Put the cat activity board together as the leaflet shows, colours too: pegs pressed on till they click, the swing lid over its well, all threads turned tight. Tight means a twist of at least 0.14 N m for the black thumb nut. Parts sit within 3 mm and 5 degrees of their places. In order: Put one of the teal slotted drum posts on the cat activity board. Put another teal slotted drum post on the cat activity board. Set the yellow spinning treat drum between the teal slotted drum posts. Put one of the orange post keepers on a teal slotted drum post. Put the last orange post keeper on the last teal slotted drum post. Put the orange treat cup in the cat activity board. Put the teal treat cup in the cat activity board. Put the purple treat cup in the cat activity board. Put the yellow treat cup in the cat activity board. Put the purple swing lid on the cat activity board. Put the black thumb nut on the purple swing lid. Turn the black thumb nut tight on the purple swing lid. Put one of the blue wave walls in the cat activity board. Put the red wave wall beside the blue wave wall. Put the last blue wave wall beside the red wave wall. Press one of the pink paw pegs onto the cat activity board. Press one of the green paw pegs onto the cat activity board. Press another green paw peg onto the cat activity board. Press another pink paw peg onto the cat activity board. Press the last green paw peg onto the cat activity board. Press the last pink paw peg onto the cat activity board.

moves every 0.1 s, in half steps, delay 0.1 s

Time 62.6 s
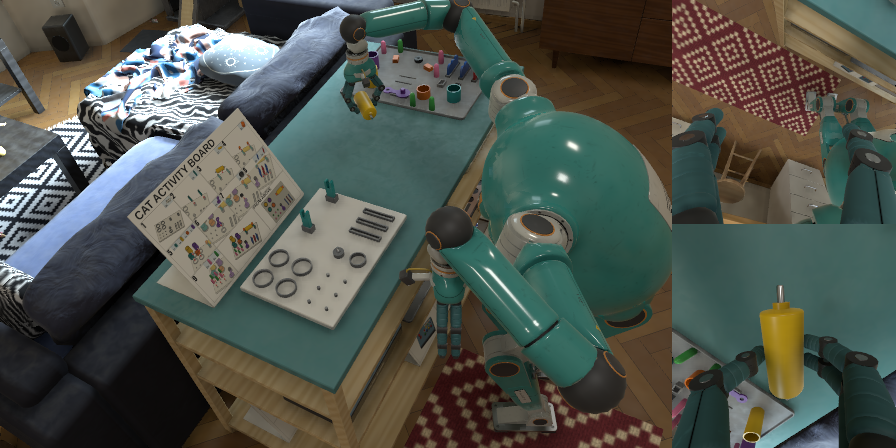C546 R487749593501600500403501476036t500473645i512526647m488527646e557703621 L524730400500600500514500599126t500575645i512426647m488426647e568707352

R450500387500534500500e416492459
R449500385500534500500e414494451
R449500385501536502500e414494442
R450500387499536503500e420492436
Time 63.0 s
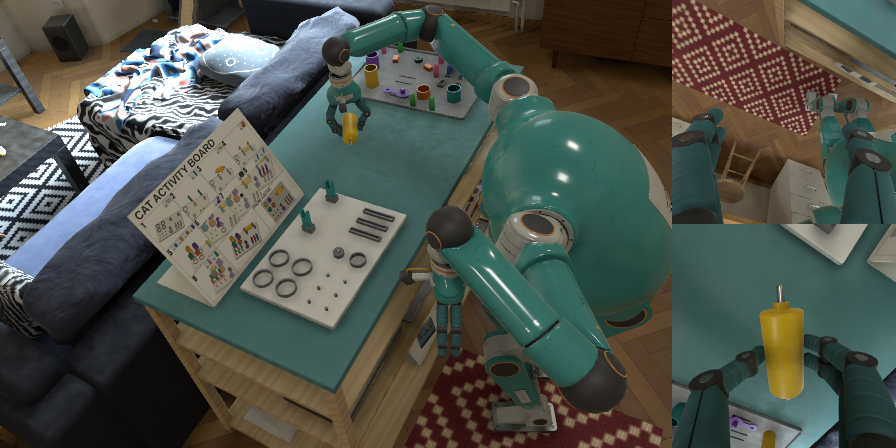C546 R474749565501600500400501505036t500473645i512526647m488527646e534702609 L524730400500600500514500599126t500575645i512426647m488426647e568707352

R448500388499534503500e423492428
R449500385500534500500e425492419
R449498385500534500500
R450500387499534503500
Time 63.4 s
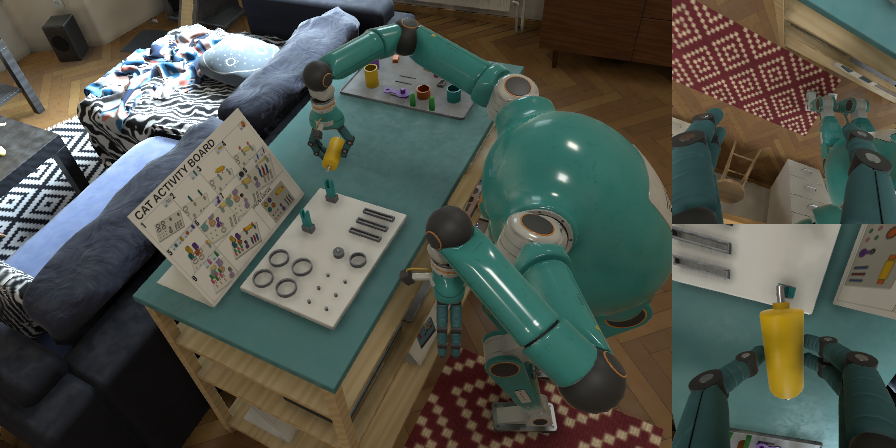C546 R463749540501600500405501530036t500473645i512526647m488527646e517700591 L524730400500600500514500599126t500575645i512426647m488426647e568707352

R455504397499530503500
R462508412501526502500
R471518436501520502500
R480528459499512503500
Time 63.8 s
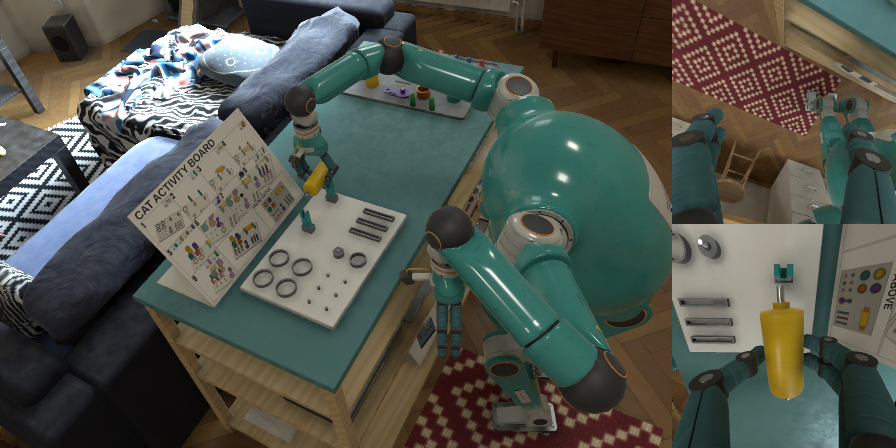C546 R455750523500600500412500547036t500473645i512526647m488527646e509701577 L524730400500600500514500599126t500575645i512426647m488426647e568707352

R490528480498506501500
R497522495
R500512500
R500506500
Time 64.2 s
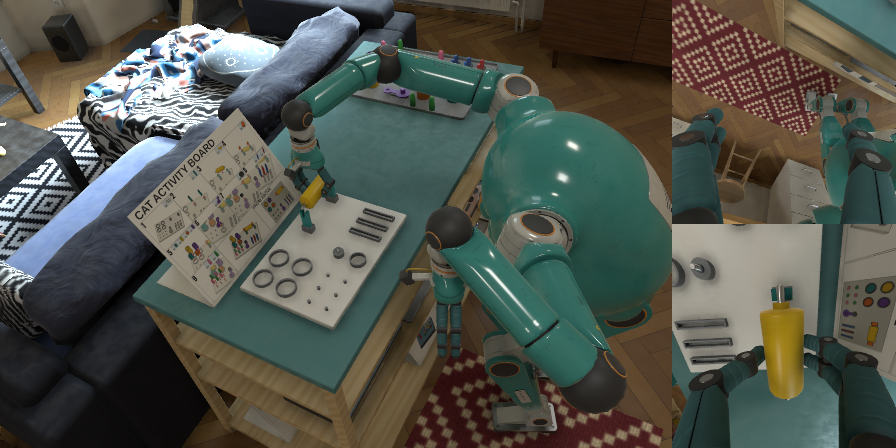C546 R454756519500600499414500551036t500473645i512526647m488527646e506703572 L524730400500600500514500599126t500575645i512426647m488426647e568707352

hold
hold
hold
R501500502e504492503
R501504502499500503500
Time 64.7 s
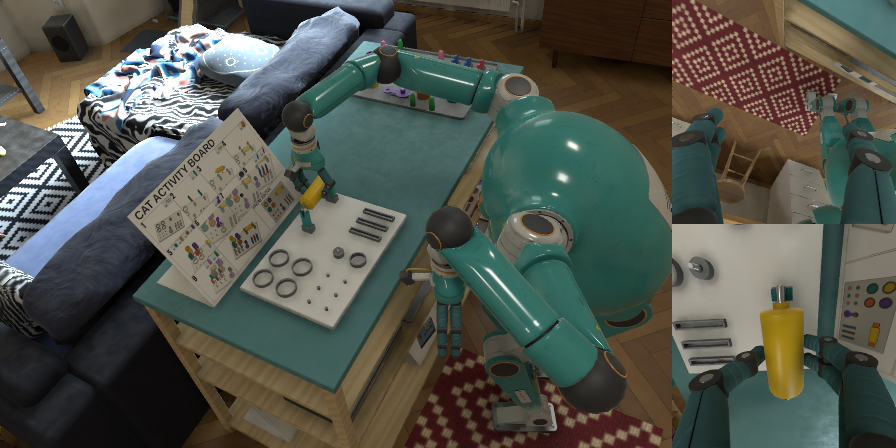C546 R454756519500600499414500551036t500473645i512526647m488527646e506703572 L524730400500600500514500599126t500575645i512426647m488426647e569707352

R500508500
R498512501498500501500
R498510501
R501510502
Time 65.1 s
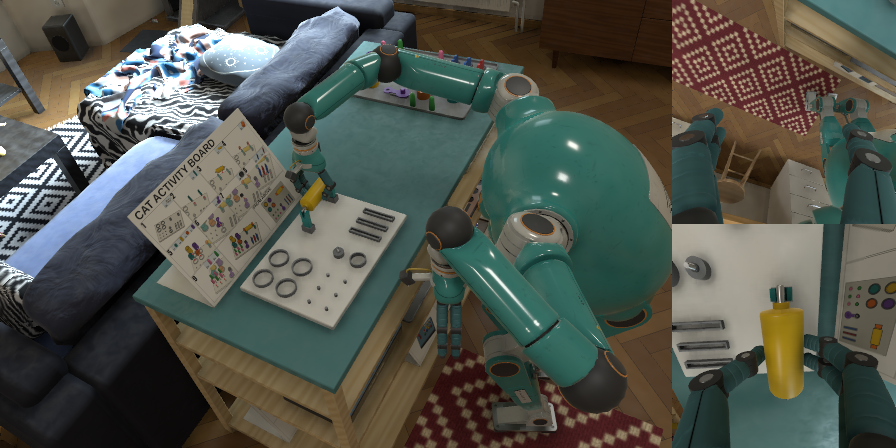C546 R453758519498600498414499551036t500473645i512526647m488527646e507704573 L524730400500600500514500599126t500575645i512426647m488426647e569707352

R501510502
R500512500
R500512500
R500510500
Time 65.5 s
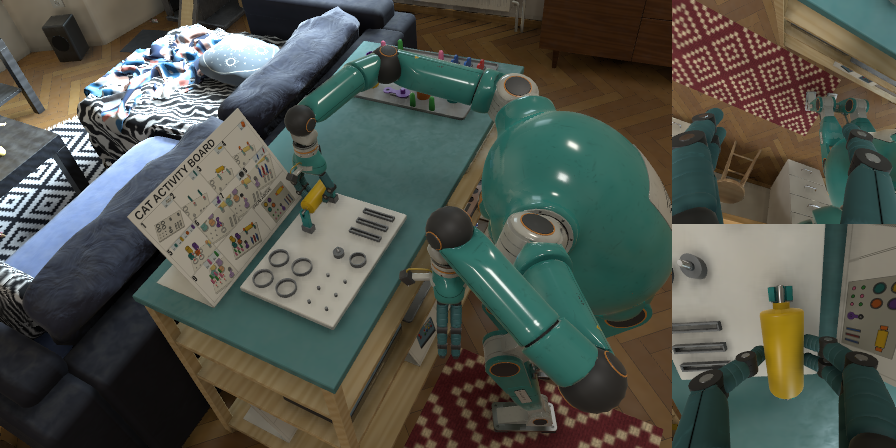C546 R453760519498600498414500551036t500473645i512526647m488527646e506705574 L524730400500600500514500599126t500575645i512426647m488426647e569707352

R500510500
R500510500
R500510500
R500510500
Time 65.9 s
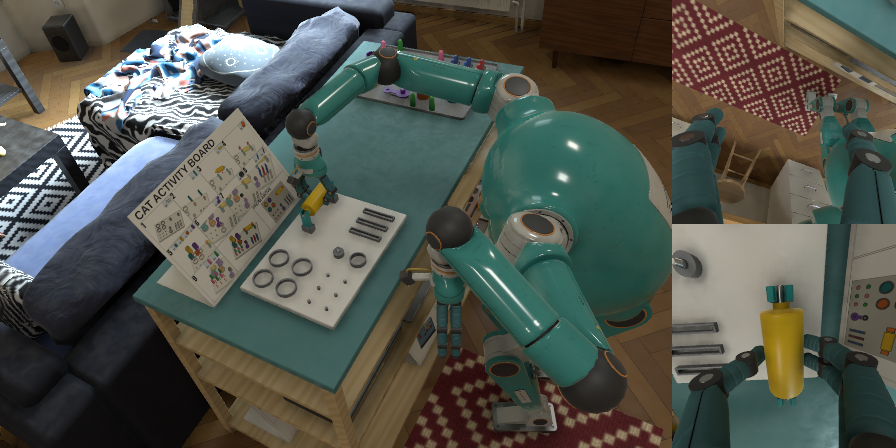C546 R453762519498600498414499551036t500473645i512526647m488527646e506706574 L524730400500600500514500599126t500575645i512426647m488426647e569707352

R500508500
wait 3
Rt500508498i500494499m500494499
R500500500t500499500i500499500m500499500
Rt500498500i500501500m500502500
Rt500497500i500503500m500503500
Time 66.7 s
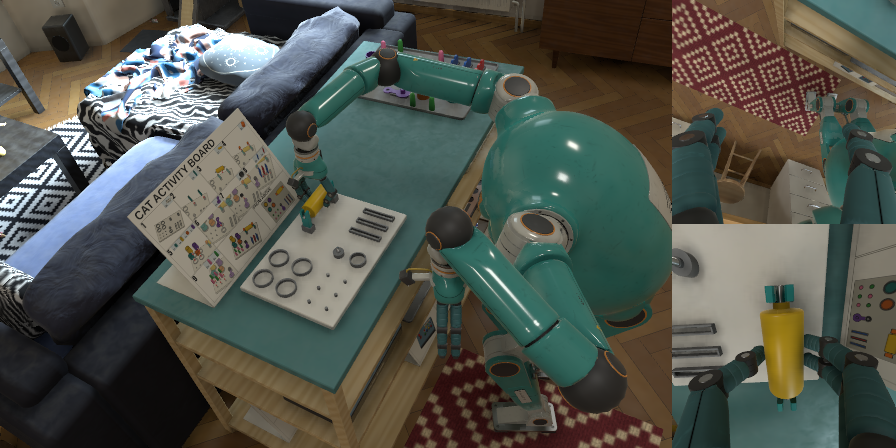C546 R453764519498600498414499551039t500472646i512527647m488527647e506707574 L524730400500600500514500599126t500575645i512426647m488426647e569707352

Rt500497500i500504500m500504500
R500498500t500495500i500505500m500505500
R500492500t500496500
R500480500m500502500
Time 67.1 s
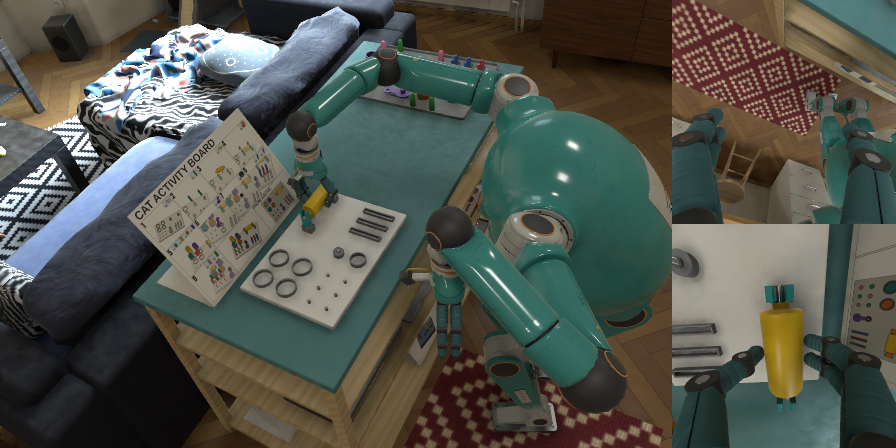C546 R453764519498600498414499551045t500468646i512530647m488531647e506707574 L524730400500600500514500599126t500575645i512426647m488426647e569707352

R500464500
R501450502
R507450510500498500500
R514458524500492500500
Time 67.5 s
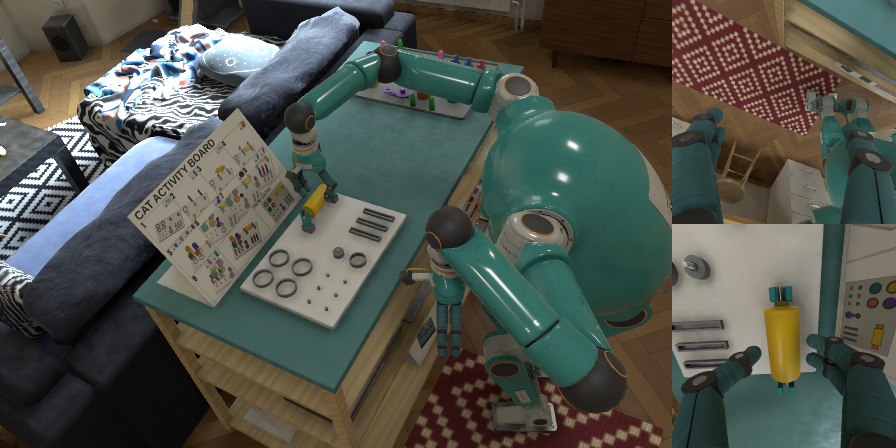C546 R454756519498600498414499551050t500466645i512533647m488533647e507704574 L524730400500600500514500599126t500575645i512426647m488426647e569707352

R525470548500484500500e527480547
R537482571500478500500
R549492592500472500500
R557498604499468498500
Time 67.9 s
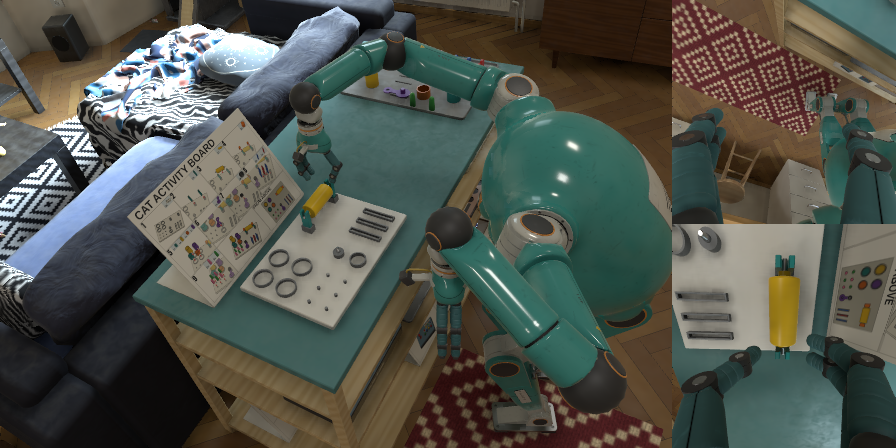C546 R459750529498600498409499541050t500466645i512533647m488533647e512700583 L524730400500600500514500599126t500575645i512426647m488426647e568707352

R559500609501466497500
R558500610501466497500e576502583
R558500610499466498500e584498577
R559500609499466498500
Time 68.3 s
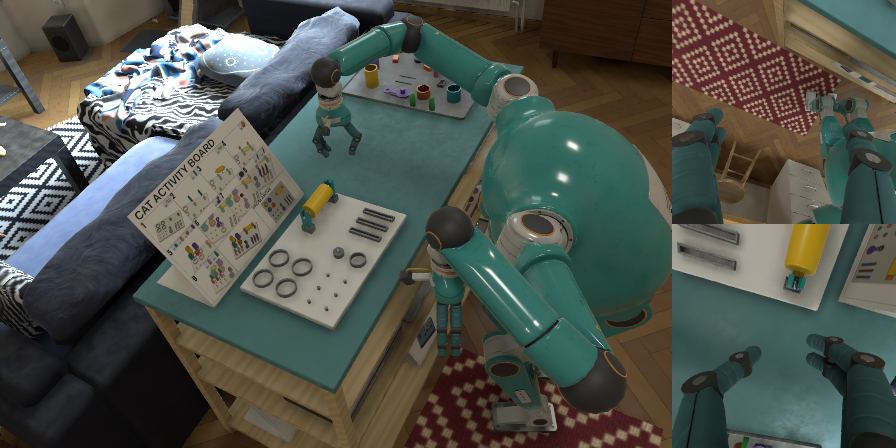C546 R471749552499600498402499517050t500466645i512533647m488533647e527701603 L524730400500600500514500599126t500575645i512426647m488426647e568707352

R559500609501464497500
R559500609501464497500
R559500609501466497500
R559500609500466500500
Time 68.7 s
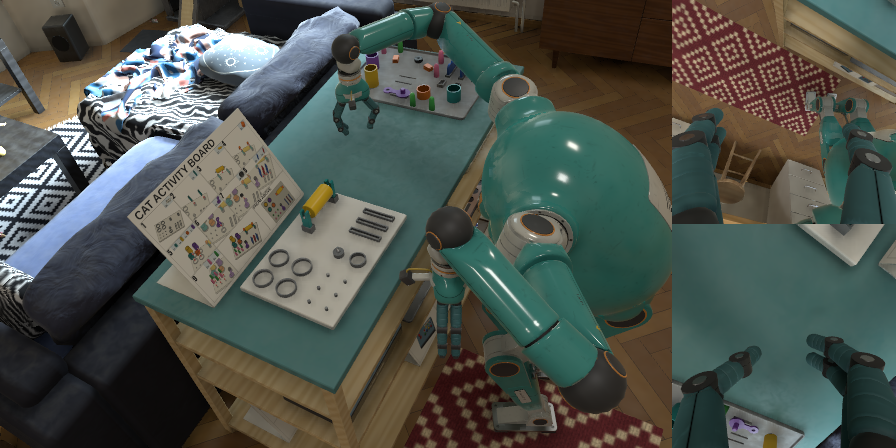C546 R484749576500600498400500491050t500466645i512533647m488533647e546702617 L524730400500600500514500599126t500575645i512426647m488426647e568707352

R555502604500466500500
R551504595502468499500
R542510577502474499500
R531518560502482499500
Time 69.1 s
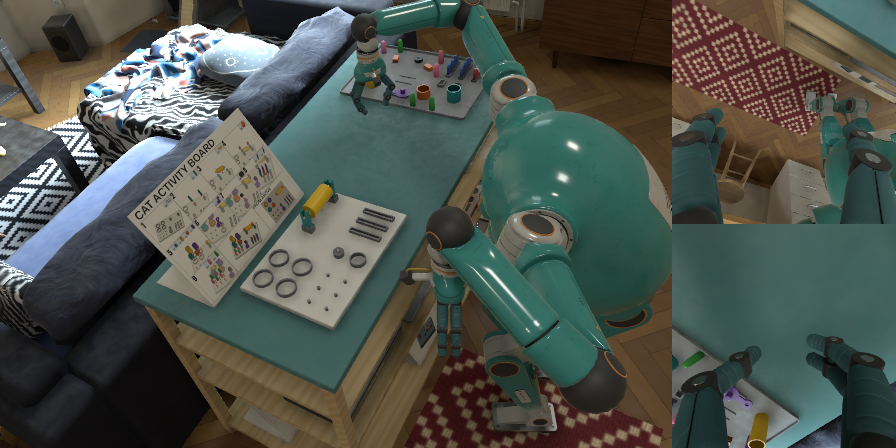C546 R497750600500600498406500465050t500466645i512533647m488533647e569703624 L524730400500600500514500599126t500575645i512426647m488426647e568707352

R517522536500490500500
R507520514499496498500
R502512504
hold
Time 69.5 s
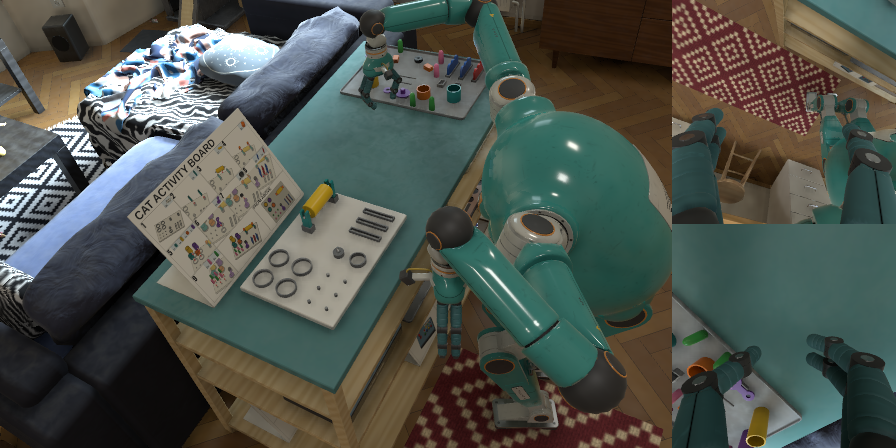C546 R501754607501600498409500459050t500466645i512533647m488533647e573703624 L524730400500600500514500599126t500575645i512426647m488426647e568707352

hold
hold
B499498503
B496492511
B493484521
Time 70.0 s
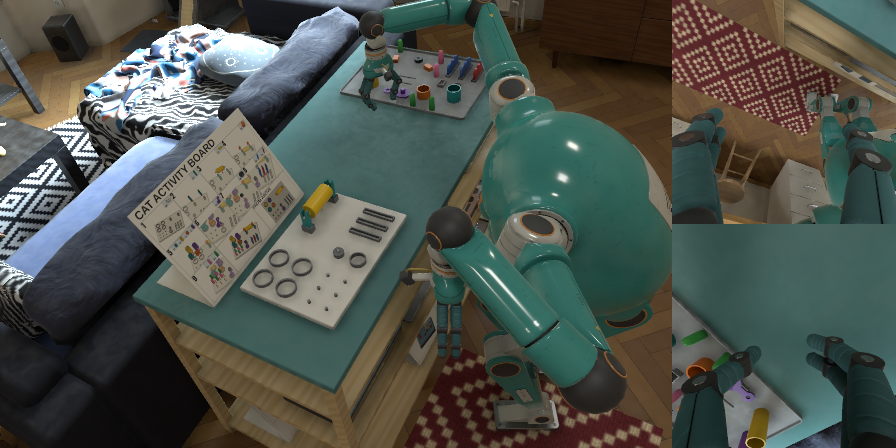C546 R501754607501600498409500459050t500466645i512533647m488533647e573703625 L524730400500600500514500599126t500575645i512426647m488426647e569707352

B490477531
B487471538
B486469542
B486469542
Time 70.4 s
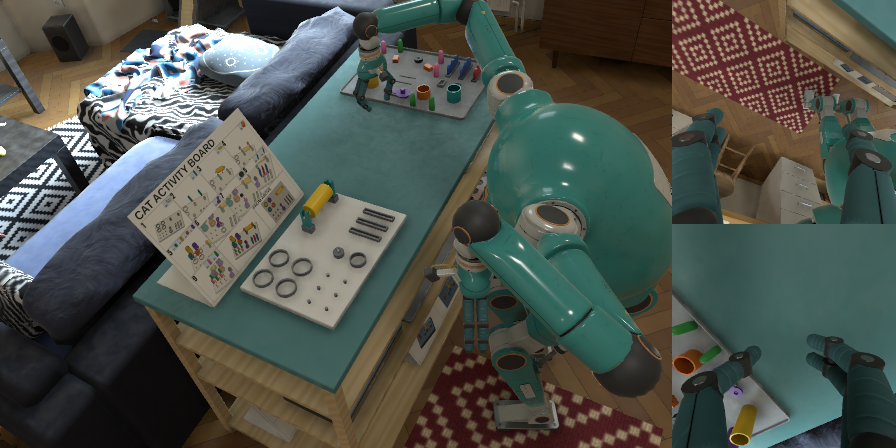C546 R496754607501600498413501451050t500466645i512533647m488533647e566703631 L537730403500600500505500600126t500575645i512426647m488426647e585707359

B488472538
B490477531
B493485521
B497493510
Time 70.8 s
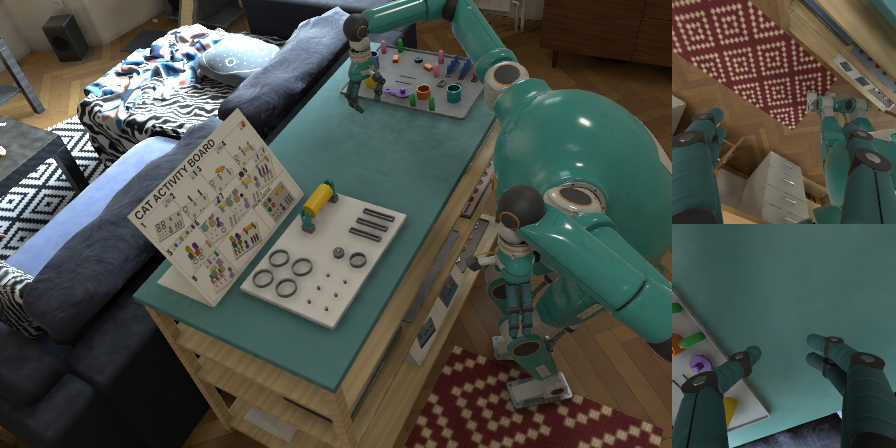C546 R490754607502600498419500441050t500466645i512533647m488533647e556703638 L553730408500600500494500600126t500575645i512426647m488426647e607707370

hold
R498500496
hold
hold
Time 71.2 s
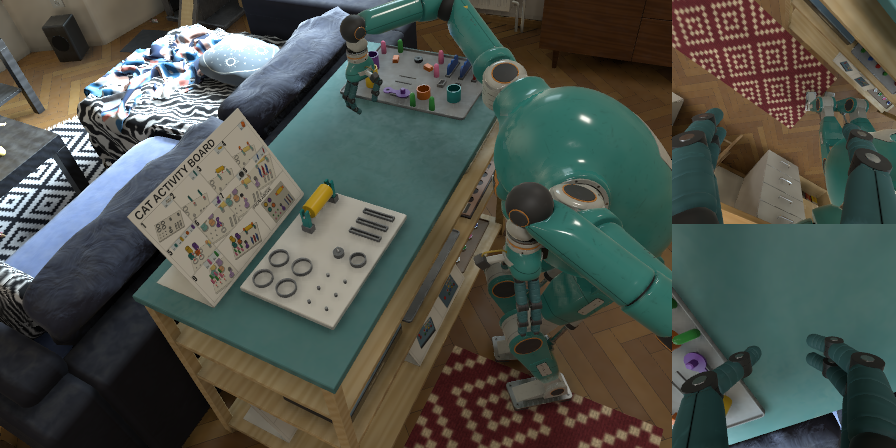C546 R488754606502600499420500440050t500466645i512533647m488533647e555703638 L555730409500600500492500600126t500575645i512426647m488426647e610707372

hold
hold
R501492502
R503482510500498500500
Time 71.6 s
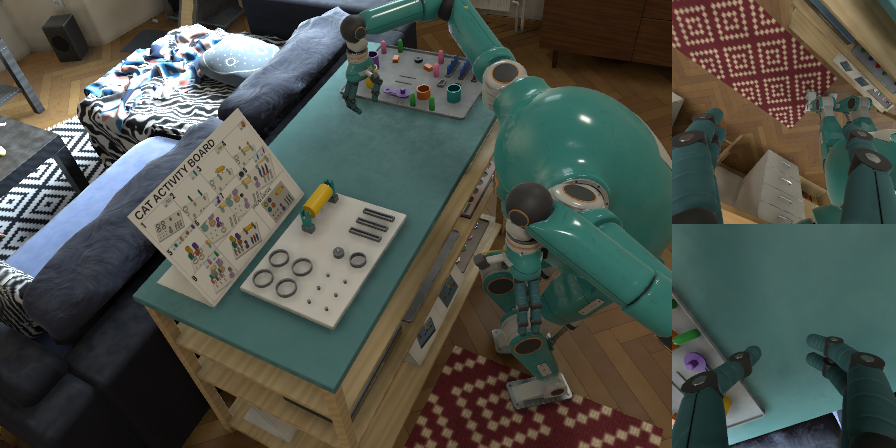C546 R488754606502600499420500440050t500466645i512533647m488533647e555703638 L556730409500600500492500600126t500575645i512426647m488426647e610707371

R507478528500492500500
R515478548500486500500
R523486575500478500500
R527494596500472500500
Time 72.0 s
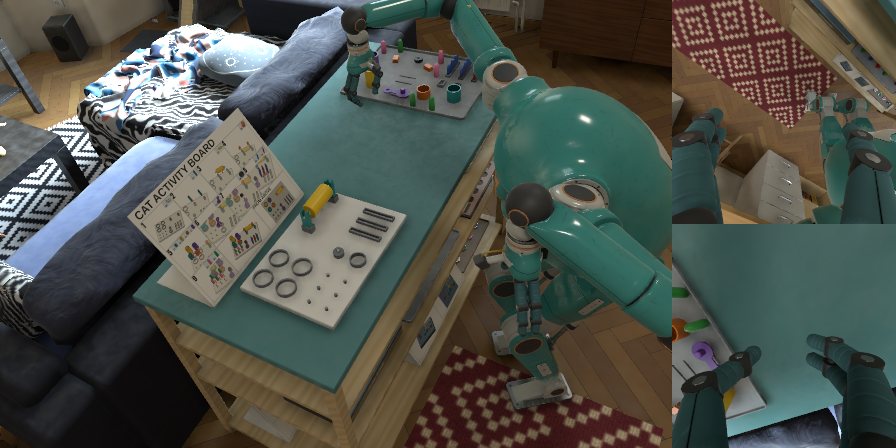C546 R490750612502600499423500436050t500466645i512533647m488533647e558703639 L556730409500600500492500600126t500575645i512426647m488426647e610707372

R531498610500468500500
R533500615500466500500
R534500617501466502500
R533500618501466502500
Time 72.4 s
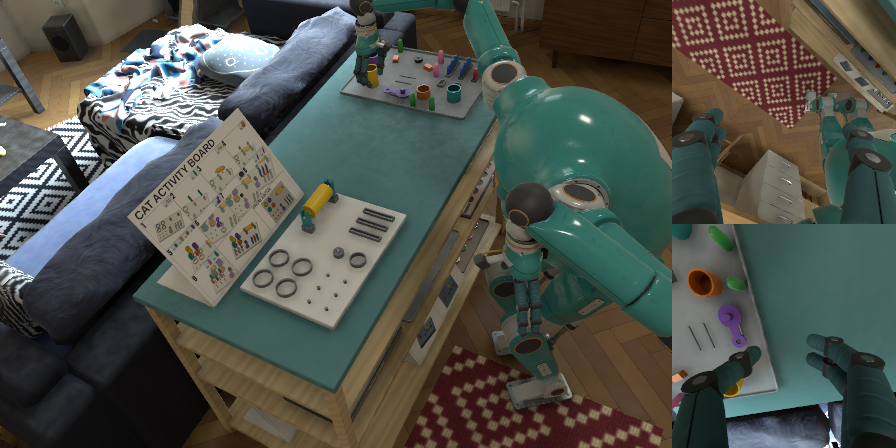C546 R497749638502600499443500418050t500466645i512533647m488533647e572701641 L556730409500600500492500600126t500575645i512426647m488426647e610707372

R533500618503466501500e521504503
R533502618502464499500
R532502616500464500500
R534502617501466502500
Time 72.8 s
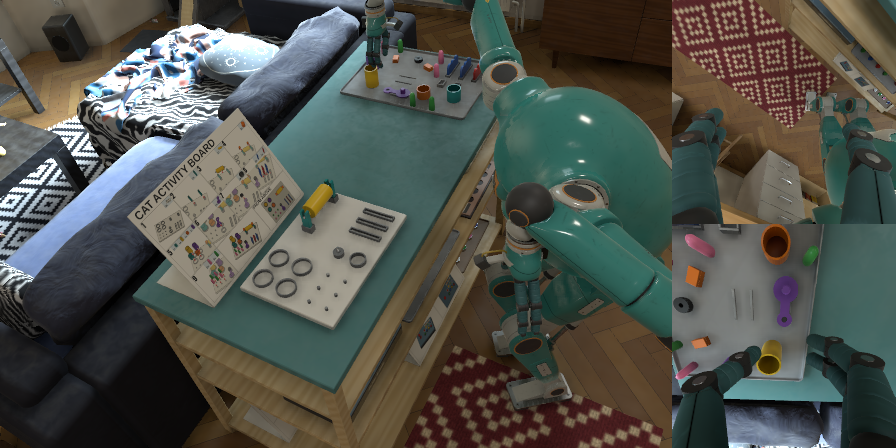C546 R505749663502600500465500406050t500466645i512533647m488533647e574702642 L556730409500600500492500600126t500575645i512426647m488426647e610708372

R532506616503466501500
R531512614503466501500
R527526607501468502500
R524536595501472502500
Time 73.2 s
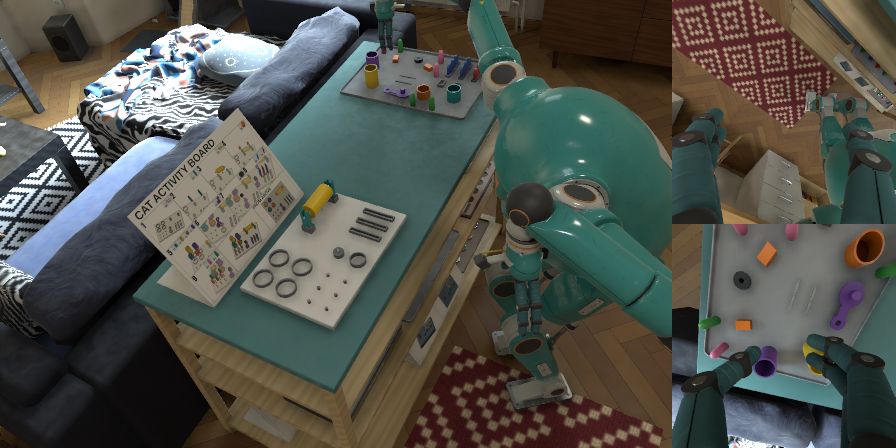C546 R511750685501600500486500401050t500466645i512533647m488533647e570702641 L556730409500600500492500600126t500575645i512426647m488426647e610708372

R516544570503478501500
R508548545503486501500
R504538522503492501500
R502524508
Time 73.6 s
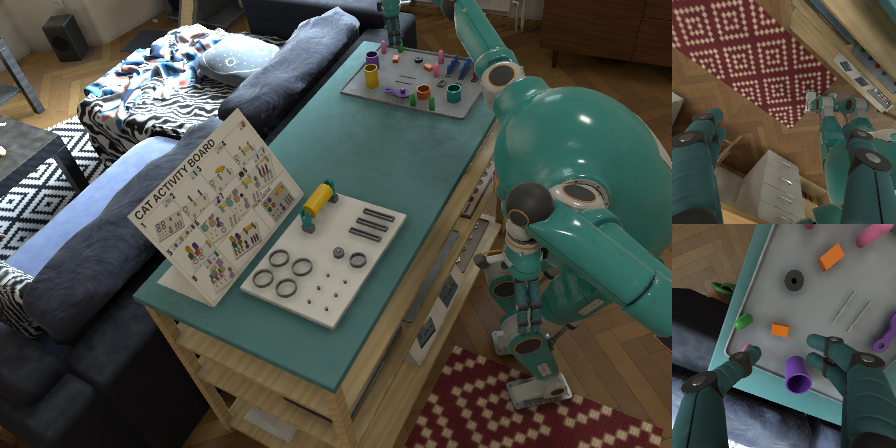C546 R516759701500600500502500400050t500466645i512533647m488533647e560706641 L556730409500600500492500600126t500575645i512426647m488426647e610708372

R501512502
R498506501
hold
hold
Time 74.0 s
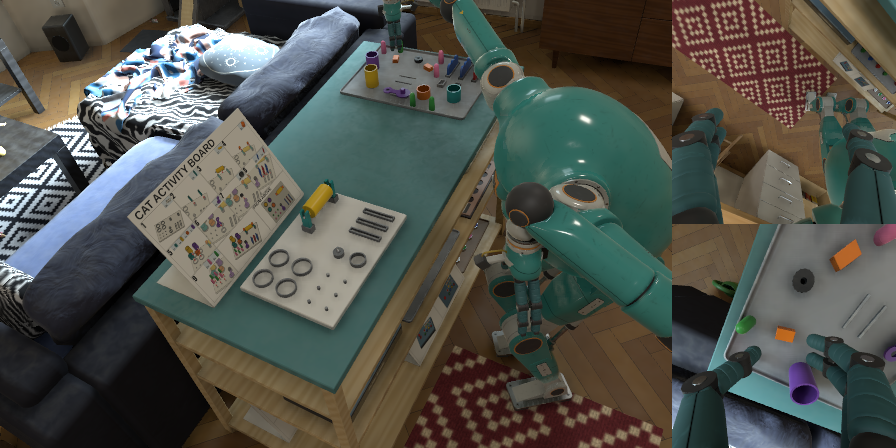C546 R516763702500600501504501400050t500466646i512533647m488533647e559707641 L556730409500600500492500600126t500575645i512426647m488426647e610708372

hold
R503506501t500504500i500495500m500496500
R504516500500498500500t500505500m500495500
R504532500t500505500i500494500m500495500
R505544502t500502500i500498500m500498500
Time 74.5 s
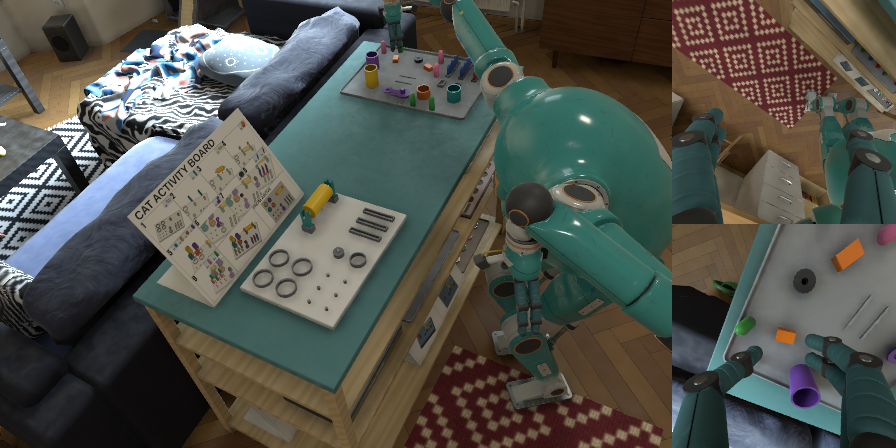C546 R516764702500600501504501400045t500468646i512530647m488530647e560707641 L556730409500600500492500600126t500575645i512426647m488426647e610708372

R503548501t500507499i500494499m500495499
R500542500t500503499i500498499m500498499
R500532500t500506499i500495499m500495499
R500520500t500498500i500502500m500501500
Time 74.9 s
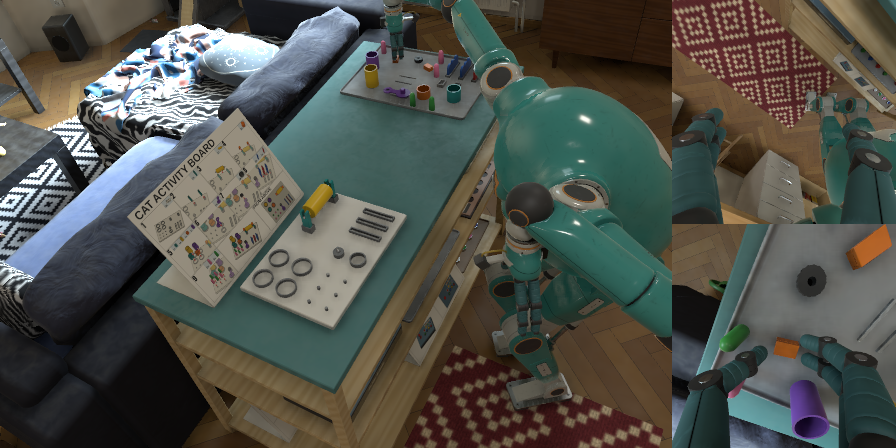C546 R517774702500600501505501400034t500474645i512525646m488526646e560708641 L556730409500600500492500600126t500575645i512426647m488426647e610708372

R500510500t500498501m500501501
hold
hold
R500500500
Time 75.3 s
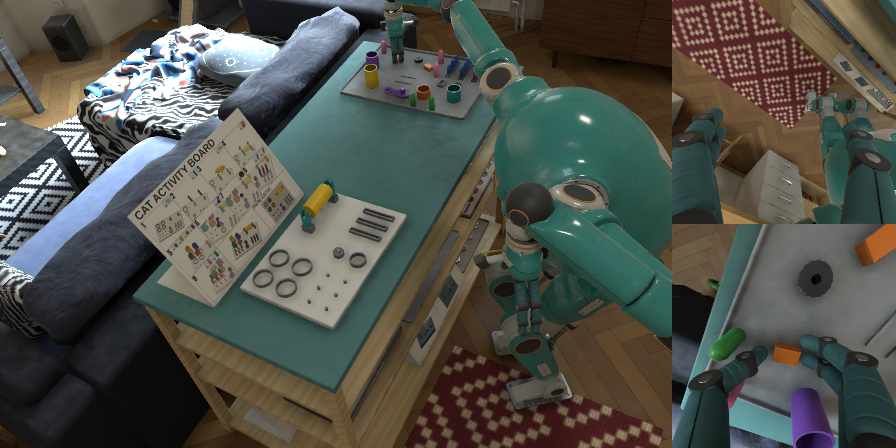C546 R517777703500600501505501400037t500473646i512527646m488526647e560709641 L556730409500600500492500600126t500575645i512426647m488426647e610708372

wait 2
Rt500505500i500496500m500495500
R500500500501502502500
Rt500505500i500496500m500495500
Rt500505500i500496500m500495500
Rt500505500i500496500m500495500
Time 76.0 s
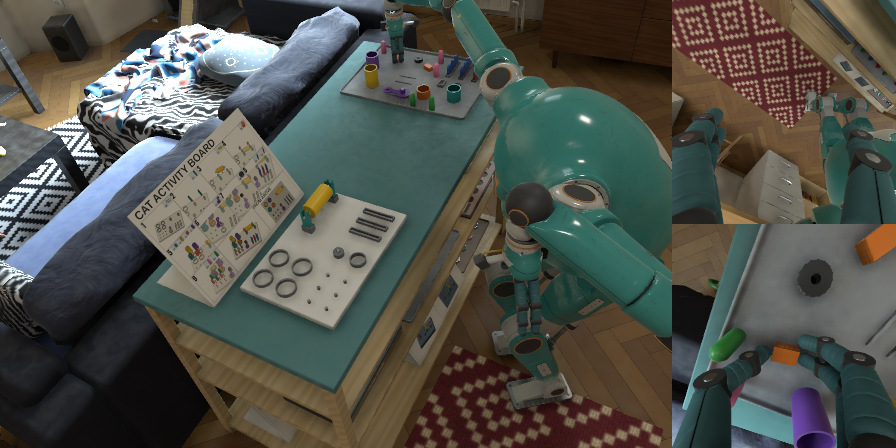C546 R517777703499600502504502400029t500477646i512523646m488522647e561708641 L556730409500600500492500600126t500575645i512426647m488426647e610708372

Rt500503500i500496500m500498500
Rt500500499i500496500m500500499
R500498500i500496500
R500492500499498498500i500496500
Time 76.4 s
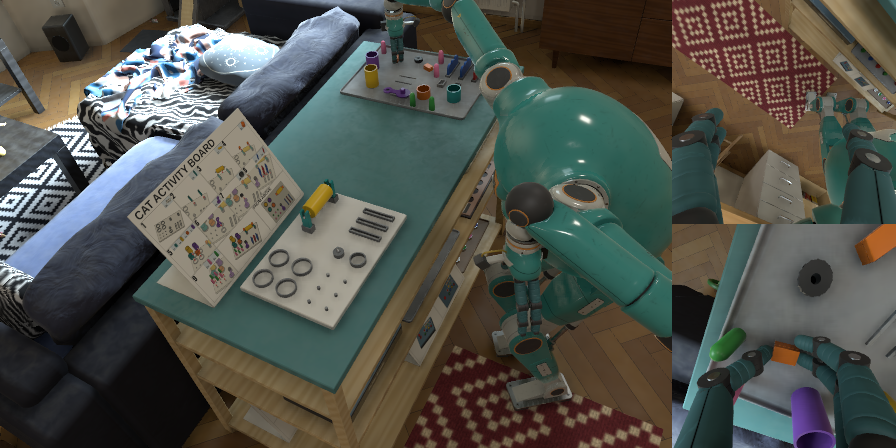C546 R517777703499600502504502400024t500479646i512519646m488521647e561708641 L556730409500600500492500600126t500575645i512426647m488426647e610708372

R500482500i500496500
R500470500i500496500
R501454497t500499500i500496500
R497436490500496500500i500496500
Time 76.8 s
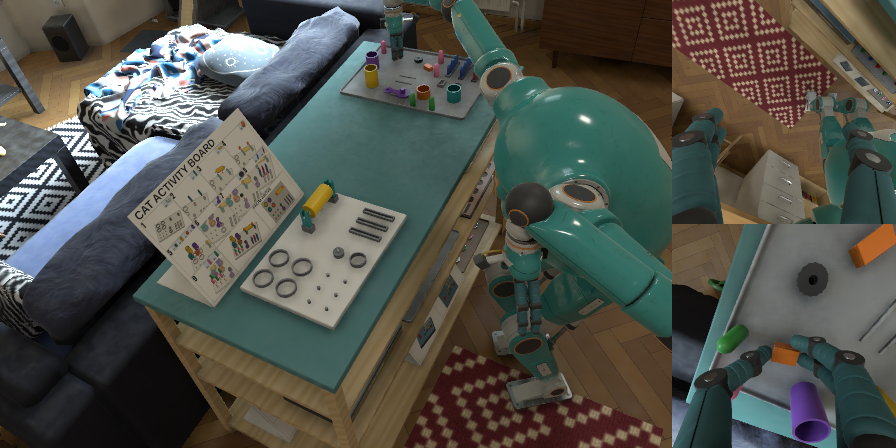C546 R517773703500600501505501400023t500478645i512514646m488522646e561708641 L556730409500600500492500600126t500575645i512426647m488426647e610708372

R492422479500494500500i500496500
R487420460500492500500i500496500
R482424440500488500500i500496500
R475436421500482500500i500496500e542488504
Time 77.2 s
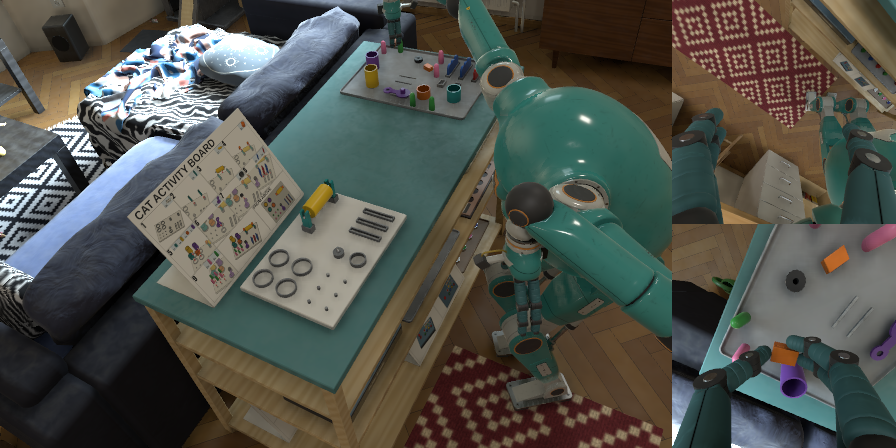C546 R515757698500600501509501400022t500477645i512510646m488521646e565704641 L556730409500600500492500600126t500575645i512426647m488426647e610708372

R469452404499478498500i500495500
R464470393499476498500t500502500i500499500m500498500
R464484389499476498500t500508498i500496498m500494499
R463494387498476501500t500513496i500493496m500491497
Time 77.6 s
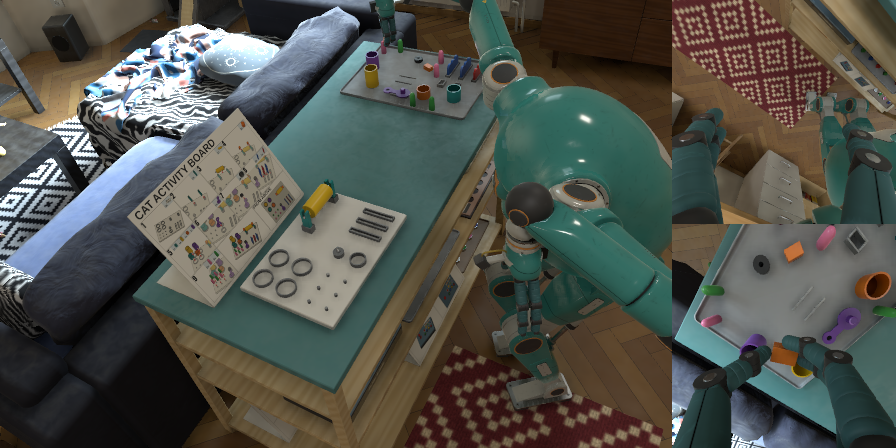C546 R509746678500600502524502403019t500477645i512506647m488521646e573702642 L556730409500600500492500600126t500575645i512426647m488426647e610707372

R462500385497474499500t500512496i500492496m500490497
R462502385497474499500t500511496m500488496
R462502385497476499500i500497499m500487496
R463502387497476499500i500499500m500486496
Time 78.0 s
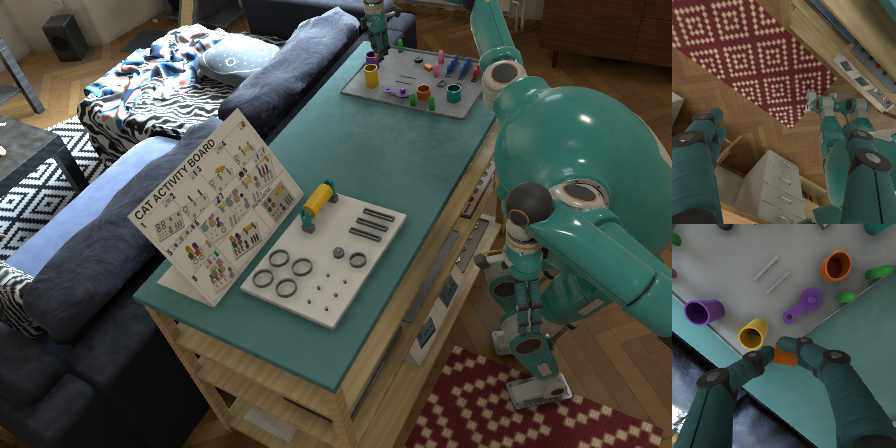C546 R501745653500600502541502409013t500482644i512501644m488521646e574701641 L556730409500600500492500600126t500575645i512426647m488426647e610707372

R463500387498474501500
R462500385498474501500
R462500385497476499500
R461500388497476499500
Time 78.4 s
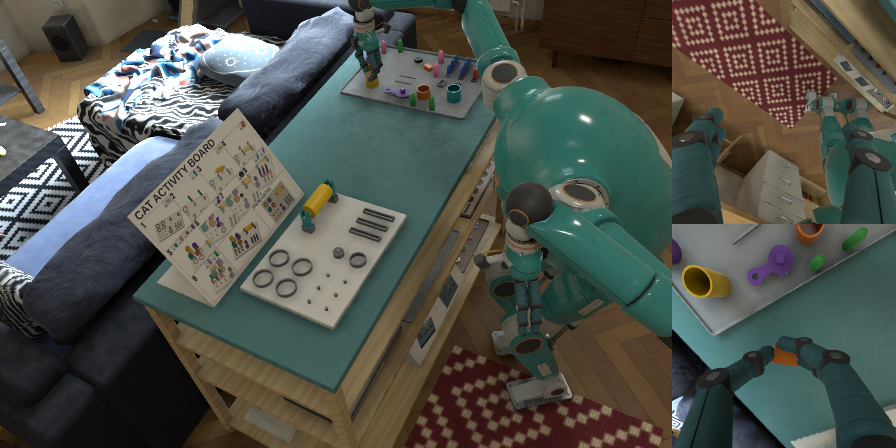C546 R491746625499600501560502420013t500482644i512501644m488521647e562702640 L556730409500600500492500600126t500575645i512426647m488426647e610707372

R461500388498474501500
R463500387498474501500
R463500387500476500500e422500467
R461500388500476500500
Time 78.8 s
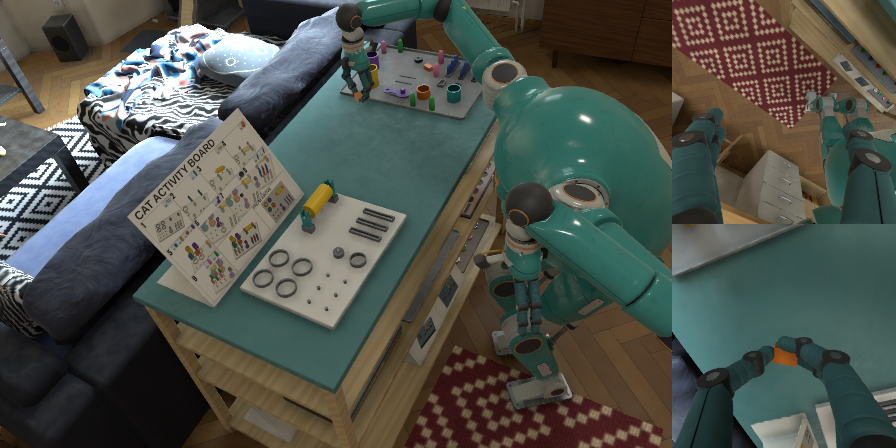C546 R484746604499600500572501431013t500482644i512501644m488521647e550703637 L556730409500600500492500600126t500575645i512426647m488426647e610707372

R460498386498474501500
R463502387497476499500
R463500387500476500500
R463500387500474500500
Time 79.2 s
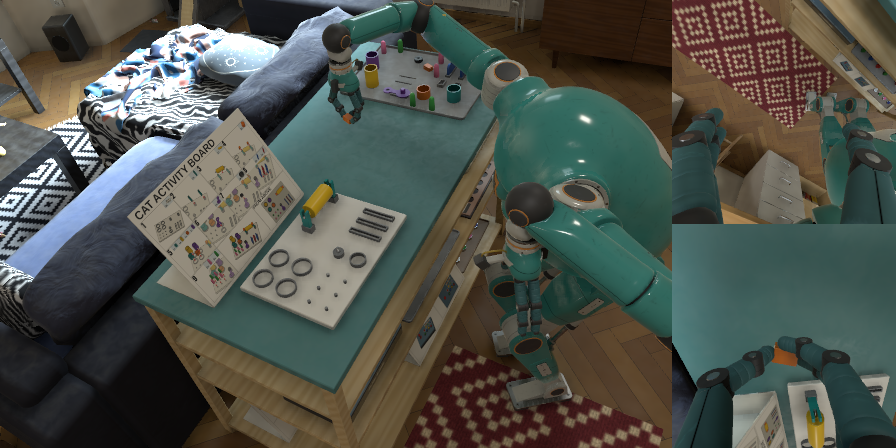C546 R476746579500600500583500445013t500482644i512501644m488521647e532704626 L556730409500600500492500600126t500575645i512426647m488426647e610707372

R462500385498474501500e427498422
R461500388498476501500e433498417
R463500391498476501500e440496413
R468506402500478500500m500485495
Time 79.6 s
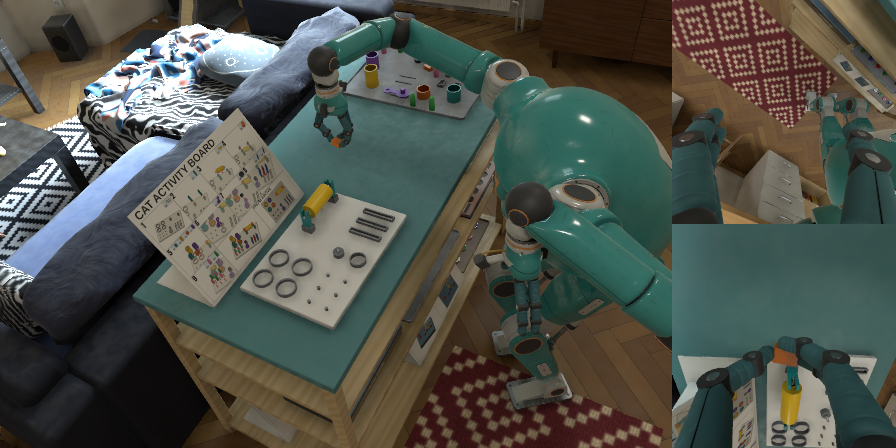C546 R468746554500600500592500462013t500482644i512501644m488521647e515704610 L556730409500600500492500600126t500575645i512426647m488426647e610707371

R472510416500482500500
R480520441498488501500i500500501
R489526463498492501500
R494526483
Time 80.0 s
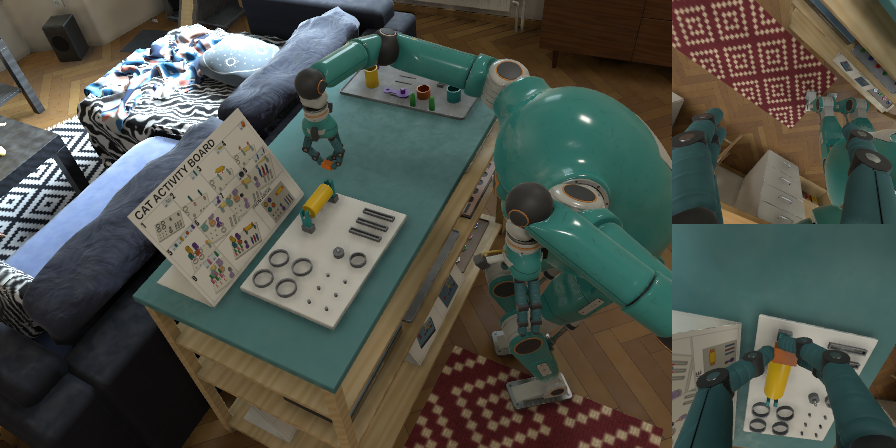C546 R461749535500600500597499475013t500482644i512502645m488521647e506706593 L556730409500600500492500600126t500575645i512426647m488426647e610707371

R497522495
R500512500
R501506502
hold
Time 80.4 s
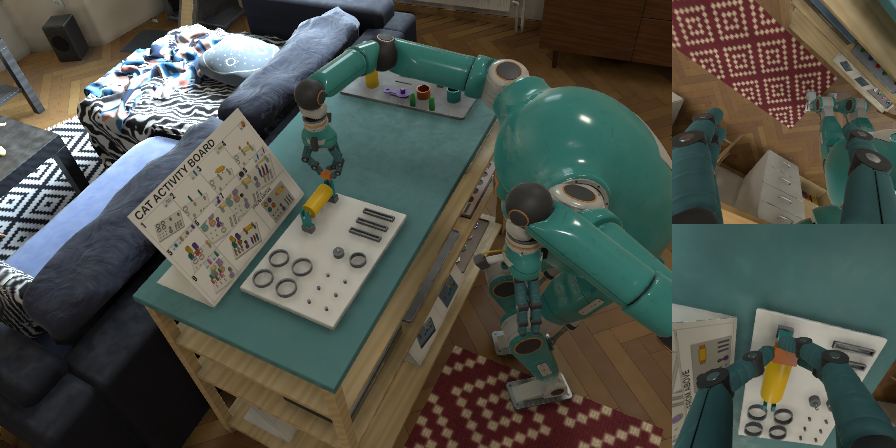C546 R461753534500600499597500476013t500482644i512502645m488521647e505707593 L556730409500600500492500600126t500575645i512426647m488426647e610707372

hold
hold
R500502500
R499504498
R499508498
